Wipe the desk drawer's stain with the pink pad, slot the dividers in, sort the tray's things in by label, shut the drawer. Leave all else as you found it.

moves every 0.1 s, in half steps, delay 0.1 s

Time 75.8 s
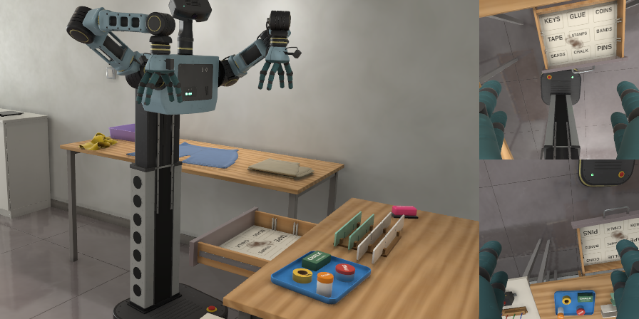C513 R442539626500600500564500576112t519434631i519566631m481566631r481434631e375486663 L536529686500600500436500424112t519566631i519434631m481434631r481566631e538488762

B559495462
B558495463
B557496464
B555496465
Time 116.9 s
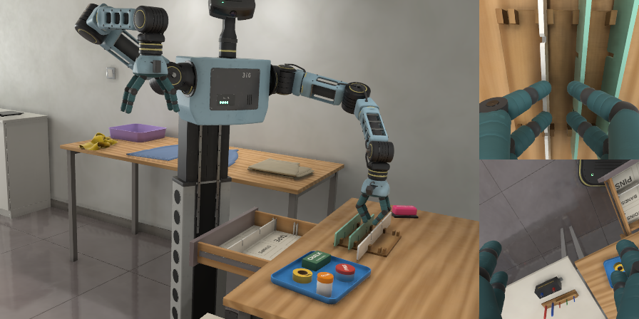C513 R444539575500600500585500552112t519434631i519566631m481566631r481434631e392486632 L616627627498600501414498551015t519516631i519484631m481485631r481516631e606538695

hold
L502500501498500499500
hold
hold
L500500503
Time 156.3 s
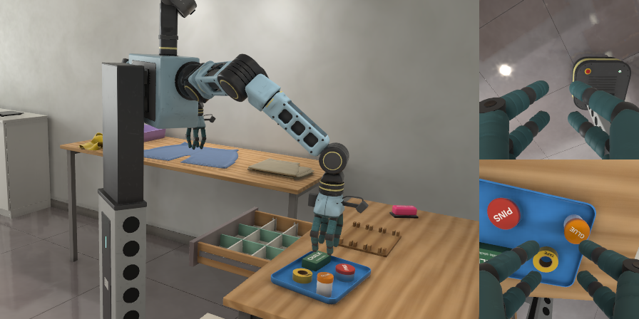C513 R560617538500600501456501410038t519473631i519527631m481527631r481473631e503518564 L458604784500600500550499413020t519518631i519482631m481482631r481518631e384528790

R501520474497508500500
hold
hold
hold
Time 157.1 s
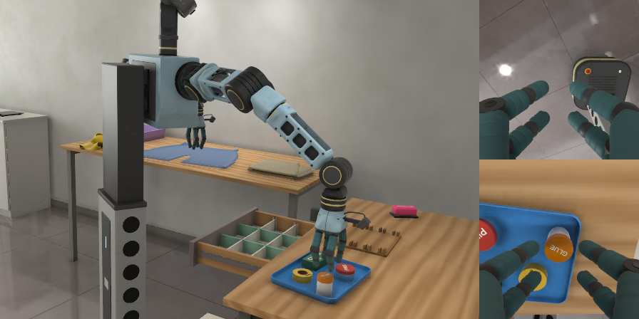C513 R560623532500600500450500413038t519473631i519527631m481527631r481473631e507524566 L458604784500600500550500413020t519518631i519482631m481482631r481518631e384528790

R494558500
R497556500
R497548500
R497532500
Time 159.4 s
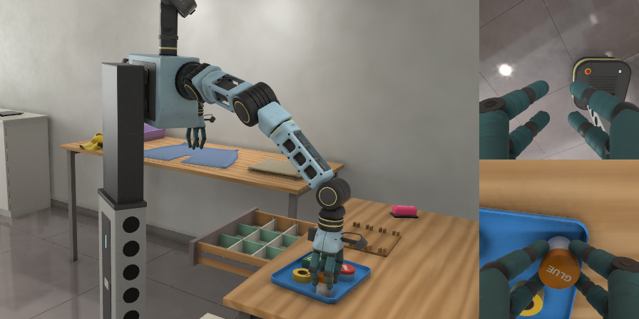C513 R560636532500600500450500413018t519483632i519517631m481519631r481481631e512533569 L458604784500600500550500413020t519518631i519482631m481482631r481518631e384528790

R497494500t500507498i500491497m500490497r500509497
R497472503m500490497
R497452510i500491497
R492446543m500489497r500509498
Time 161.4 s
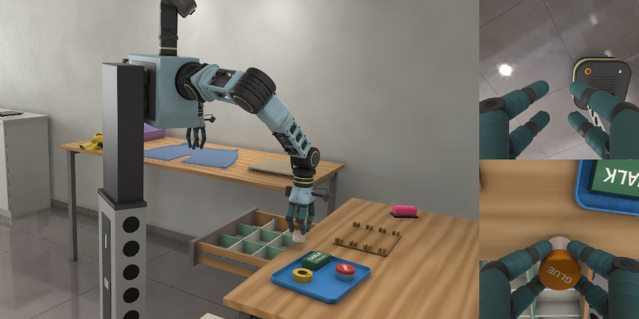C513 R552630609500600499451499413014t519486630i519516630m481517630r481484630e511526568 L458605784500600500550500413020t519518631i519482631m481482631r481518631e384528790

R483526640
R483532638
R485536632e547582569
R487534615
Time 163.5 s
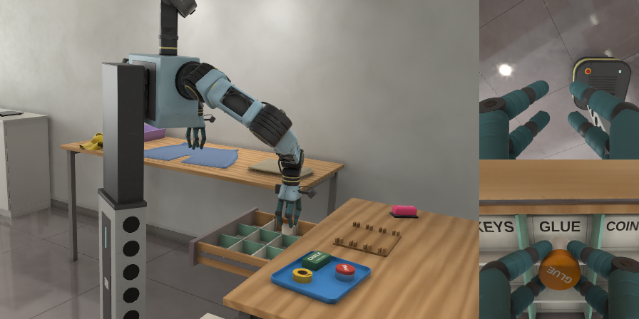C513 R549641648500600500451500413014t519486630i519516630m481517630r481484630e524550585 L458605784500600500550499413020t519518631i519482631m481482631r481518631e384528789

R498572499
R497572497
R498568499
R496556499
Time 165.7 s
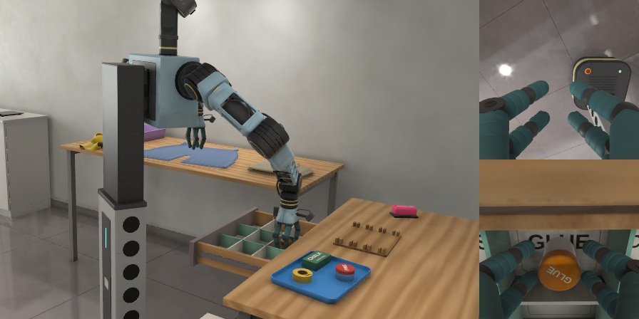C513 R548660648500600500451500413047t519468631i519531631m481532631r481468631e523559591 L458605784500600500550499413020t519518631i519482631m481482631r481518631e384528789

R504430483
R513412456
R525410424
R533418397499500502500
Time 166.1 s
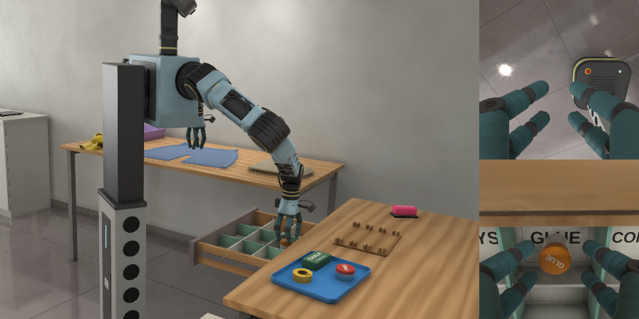C513 R549650645501600500451501413047t519468631i519531631m481532631r481468631e523554587 L458605784500600499550499413020t519518631i519482631m481482631r481518631e384528789

R540434376
R543450363
R545462360
R545468357
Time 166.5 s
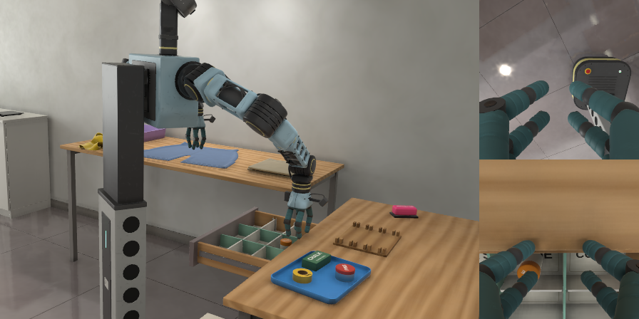C513 R556640626500600500451500413047t519468631i519531631m481532631r481468631e519542577 L458605784500600500550499413020t519518631i519482631m481482631r481518631e384528789

R546470356
R546470356
R546472356
R546472356
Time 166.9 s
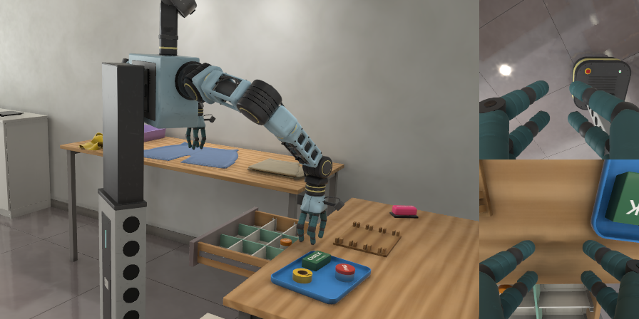C513 R563635604500600500451500413047t519468631i519531631m481532631r481468631e515532571 L458605784500600500550499413020t519518631i519482631m481482631r481518631e384528790

R548474354
R546476356
R546476356
R545476357
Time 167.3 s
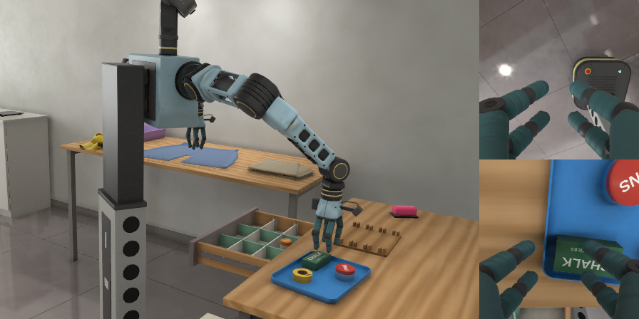C513 R570632581499600500451500413047t519468631i519531631m481532631r481468631e512528569 L458604784500600500550499413020t519518631i519482631m481482631r481518631e384528790

R542478370
R534482389
R523486420
R513492454
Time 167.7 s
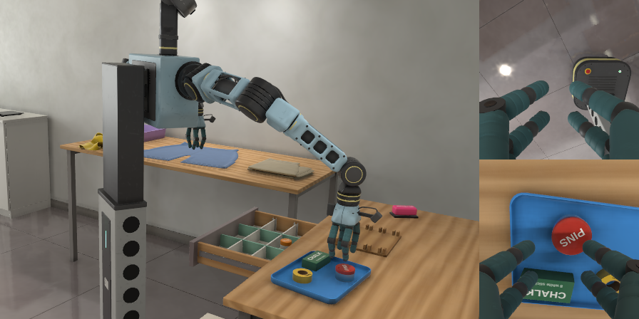C513 R578628560500600500451500413047t519468631i519531631m481532631r481468631e514532570 L458604784500600500550500413020t519518631i519482631m481482631r481518631e384528790

hold
hold
hold
hold
R497498500
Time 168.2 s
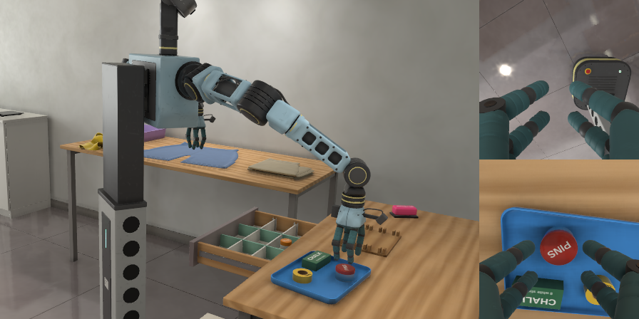C513 R578628557500600500451500413047t519468631i519531631m481532631r481468631e515533571 L458604784500600500550500413020t519518631i519482631m481482631r481518631e384528790

hold
R497500500t500496500i500504500m500503500r500496500
R497514500
R496530499m500503500r500497500
R496544499
R497550500
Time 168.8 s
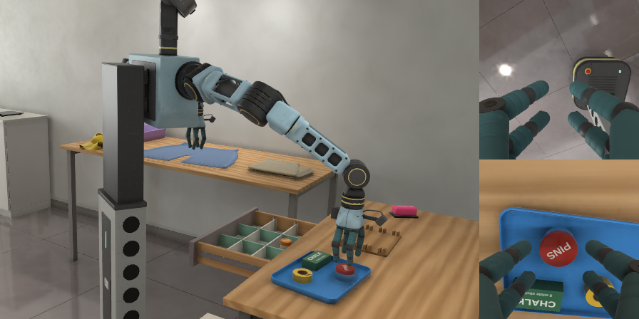C513 R578631557500600500451500413054t519465631i519535631m481534631r481465631e516535572 L458604784500600500550500413020t519518631i519482631m481482631r481518631e384528790

R497548500
R497540500
R497526500
hold
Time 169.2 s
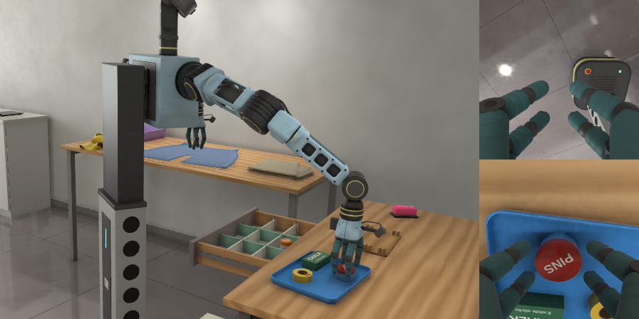C513 R578637557500600500451500413054t519465631i519535631m481535631r481465631e517540574 L458604784500600500550500413020t519518631i519482631m481482631r481518631e384528790

R497504500
hold
hold
hold
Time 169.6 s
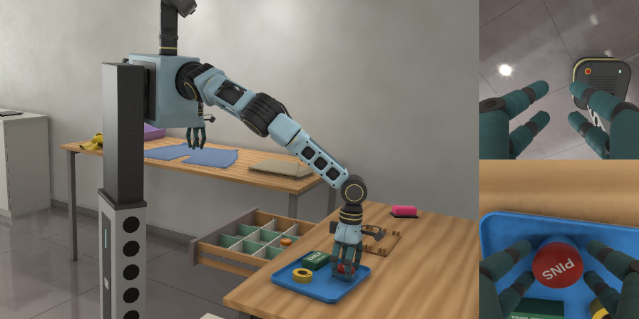C513 R578639557500600500451500413054t519465631i519535631m481535631r481465631e517541575 L458604784500600500550500413020t519518631i519482631m481482631r481518631e384528790

hold
hold
R499498502
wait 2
Rt500512500i500488500m500488500r500512500
hold
Rt500512500i500488500m500488500r500512500
Rt500501499i500497499m500497499r500504499
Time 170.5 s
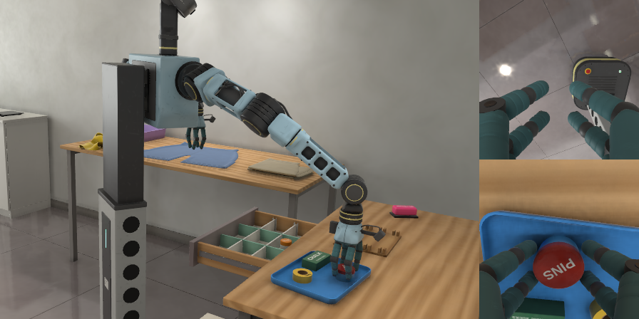C513 R578639557500600500451500413036t519474631i519527631m481527631r481473631e517541575 L458604784500600500550500413020t519518631i519482631m481482631r481518631e384528790

Rt500503499i500492498m500492498r500508498
R497498500t500507498i500487496m500486496r500514496
R496484502t500508498r500514496
R493460505
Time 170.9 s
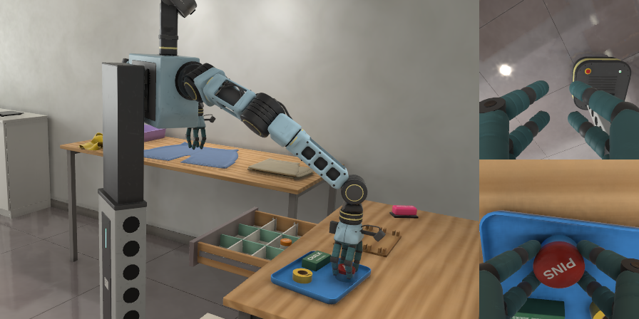C513 R578639557500600500451500413034t519475631i519525631m481525631r481474631e517541575 L458604784500600500550500413020t519518631i519482631m481482631r481518631e384528790

R476446522
R449446548
R420458576
R403470593e452414464
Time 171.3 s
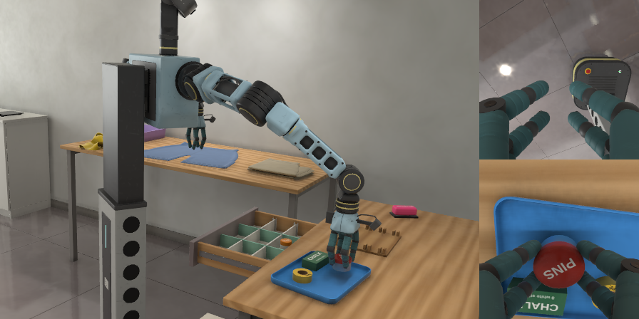C513 R574632561500600499451499413034t519475631i519525630m481525631r481474631e514533571 L458604784500600500550500413020t519518631i519482631m481482631r481518631e384528790

R394482604
R392492605
R391502607
R391508607
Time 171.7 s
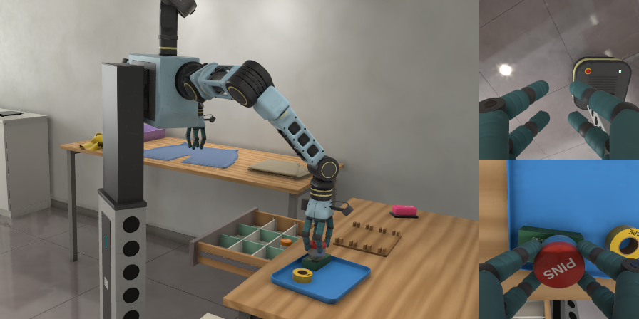C513 R557630578501600499451499413034t519475631i519525630m481525631r481474631e506519566 L458605784500600500550500413020t519518631i519482631m481482631r481518631e384528790

R391514607
R389518605
R391520604
R394522604503500500500
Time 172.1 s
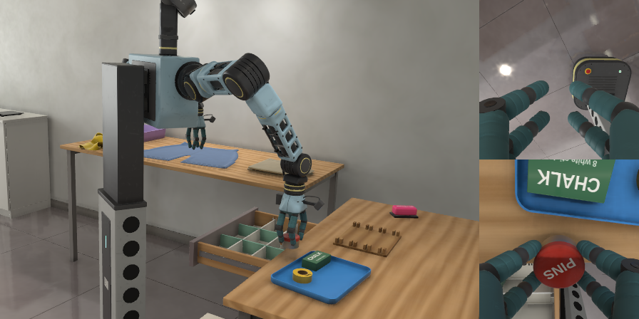C513 R542632593500600499451499413034t519475631i519525630m481525631r481474631e505516565 L458605784500600500550500413020t519518631i519482631m481482631r481518631e384528790

R395522605
R396522603
R394522604
R395522602
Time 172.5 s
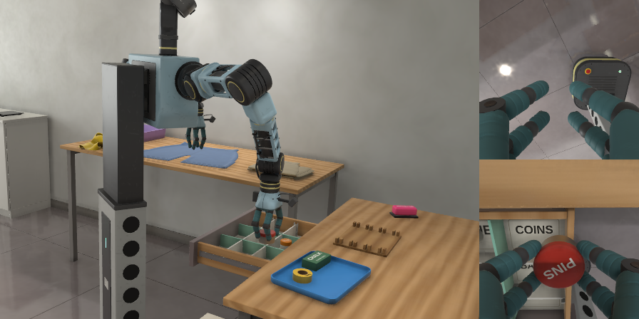C513 R526636609500600499451500413034t519475631i519525630m481525631r481474631e507520566 L458605784500600500550500413020t519518631i519482631m481482631r481518631e384528790

R396522603
R396522603
R398522602
R397522599502500501500
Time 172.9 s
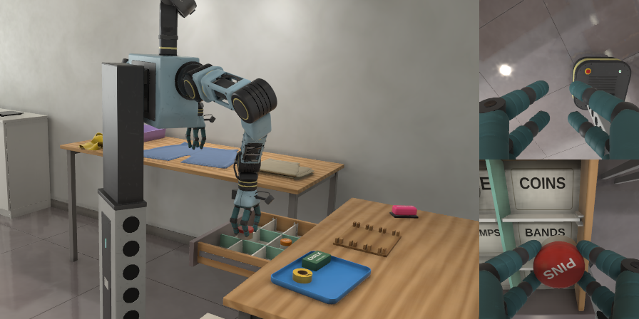C513 R508640627500600499451500413034t519475631i519525630m481525631r481474631e512536570 L458605784500600500550500413020t519518631i519482631m481482631r481518631e384528790

R405520593e518608547
R420516579e512596547
R441510557e509570539
R464506533
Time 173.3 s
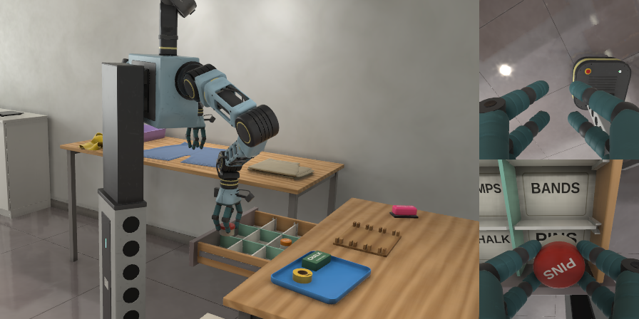C513 R496643640500600500451500413034t519475631i519525630m481525631r481474631e514548575 L458605784500600500550500413020t519518631i519482631m481482631r481518631e384528790

hold
hold
hold
hold
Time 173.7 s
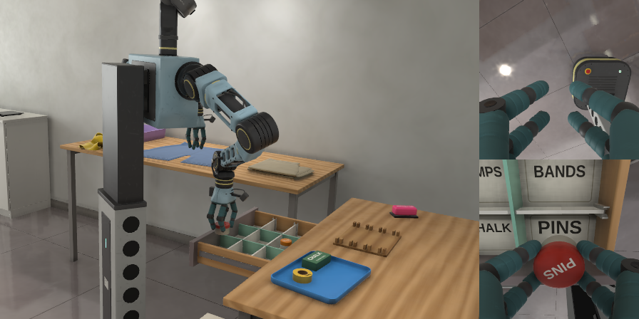C513 R493643643500600500451500413034t519475631i519525630m481525631r481474631e515554578 L458605784500600500550499413020t519518631i519482631m481482631r481518631e384528790

hold
hold
R500500497
R498502496
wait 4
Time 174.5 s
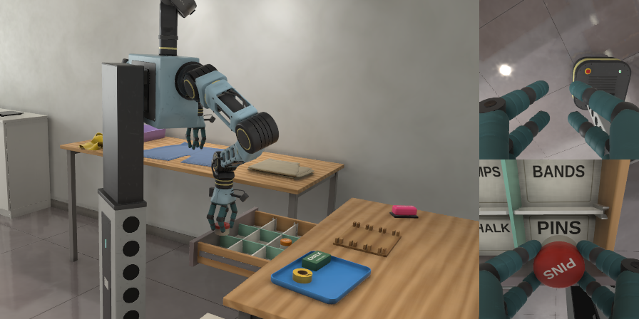C513 R493644642500600500451500413034t519475631i519525630m481525631r481474631e515554578 L458605784500600500550499413020t519518631i519482631m481482631r481518631e384528790

R500522497501500498500
R500544497
R497564497
R498572496
R498572499
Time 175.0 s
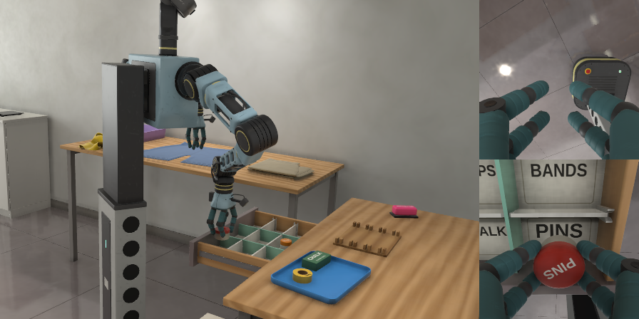C513 R493651642500600500451500413034t519475631i519525630m481525631r481474631e514558580 L458605784500600500550499413020t519518631i519482631m481482631r481518631e384528790

R498568499
R498556499
R498544499
R498528499
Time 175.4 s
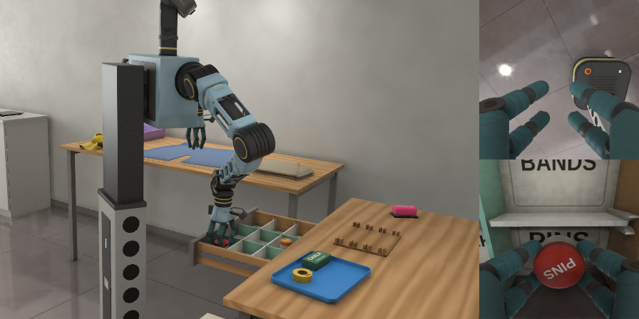C513 R493660642500600500451500413034t519475631i519525630m481525631r481474631e513562582 L458605784500600500550499413020t519518631i519482631m481482631r481518631e384528790

hold
hold
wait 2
Rt499503499i501494498m501494498r501507498
Rt499500500i500501500m500501500r500499500
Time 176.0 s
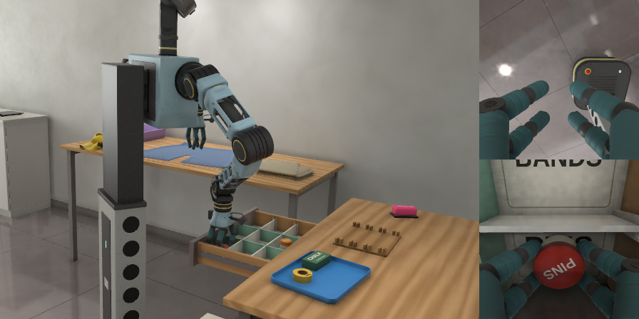C513 R493664642500600500451501413036t519474631i519526630m481527631r481473631e512563583 L458605784500600500550499413020t519518631i519482631m481482631r481518631e384528790

Rt500498500i500502500m500502500r500498500
Rt500496500i500504500m500504500r500496500
Rt500494500i500505500m500505500r500495500
Rt500495500i500505500m500505500r500495500
Rr500497500
Rm500501500
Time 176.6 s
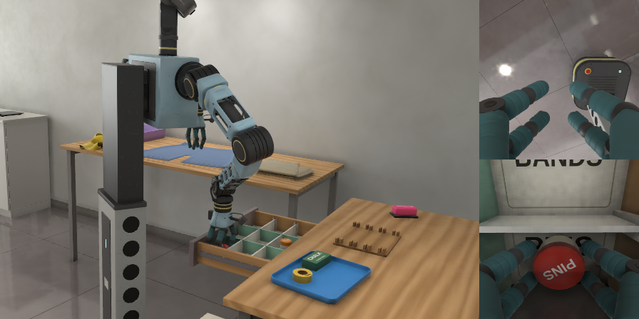C513 R493664642500600500451501413046t519468631i519531630m481531631r481468631e512564583 L458605784500600500550499413020t519518631i519482631m481482631r481518631e384528790

R498486499
R498460499
R509438484
R526428457
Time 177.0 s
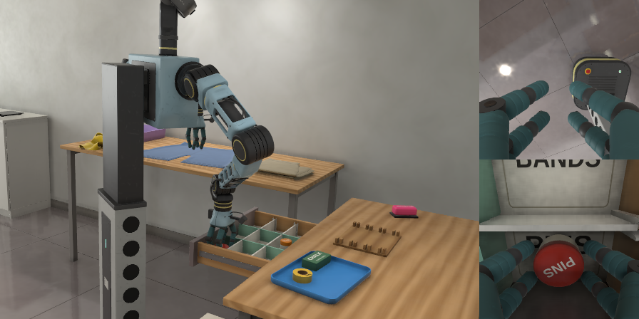C513 R493661642500600500451501413048t519468631i519532630m481532631r481468631e513561581 L458605784500600500550499413020t519518631i519482631m481482631r481518631e384528790

R545432425
R560444401
R570454386
R574462379
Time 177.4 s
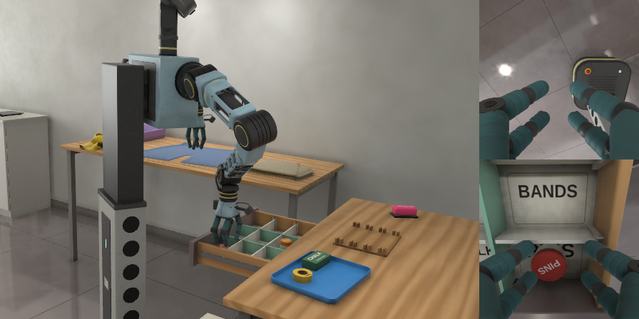C513 R500651631500600501451501413048t519468631i519532630m481532631r481468631e513544572 L458605784500600499550499413020t519518631i519482631m481482631r481518631e384528790

R576464376
R578468377
R579468376498502499500
R579468376
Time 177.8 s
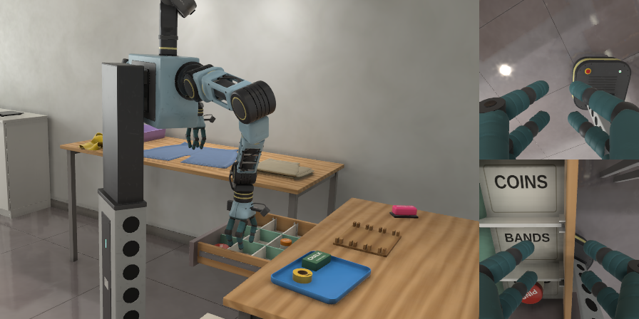C513 R512645612500600501451500413048t519468631i519532630m481532631r481468631e509526567 L458605784500600500550499413020t519518631i519482631m481482631r481518631e384528790

R579468376
R576468376e480434496
R576468376e483446499
R578468377e489460501
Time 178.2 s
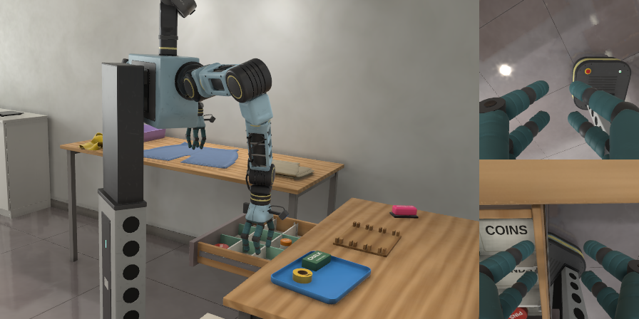C513 R522641595500600500450500413048t519468631i519532630m481532631r481468631e507517566 L458605784500600500550499413020t519518631i519482631m481482631r481518631e384528790

R579468376e487470500
R579468376
R580468379
R575468380
